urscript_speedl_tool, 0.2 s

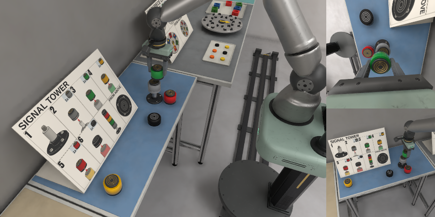R -16 585 822, 1 100 0, -93 0 37, 55. Camera 736, 1 70 71, 100 -1 0

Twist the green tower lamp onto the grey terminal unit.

speedl(in_tool([0.054, 0.043, 0.027, -0.01, 0.05, -0.76]), a=5)
rq_move(142)
